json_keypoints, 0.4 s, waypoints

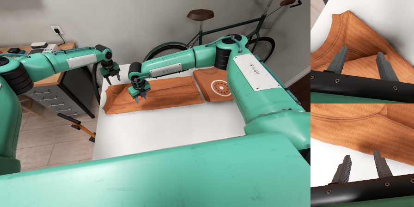R 534 12 97, -1 -1 -100, 45 -89 0, 45. L 723 185 92, 0 1 -100, 52 -85 -1, 58. Base. Head -9 56. Camera 127 -10 651, 55 -8 -83, -15 -99 0
{"right": {"points": [534.9, 13.2, 217.2, 519.4, 41.1, 97.1, 548.7, -16.7, 97.3]}, "left": {"points": [723.6, 183.3, 212.1, 743.6, 151.2, 91.6, 702.6, 218.0, 92.5]}, "base": [0.0, 0.0, 0.000], "head": [-0.151, 0.977]}

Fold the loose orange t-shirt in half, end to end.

{"right": {"points": [534.3, 173.4, 208.5, 530.5, 207.9, 88.3, 537.9, 137.5, 88.6]}, "left": {"points": [742.0, 229.6, 204.7, 747.9, 193.7, 84.6, 734.7, 266.4, 84.9]}, "base": [0.0, -0.1, 0.000]}
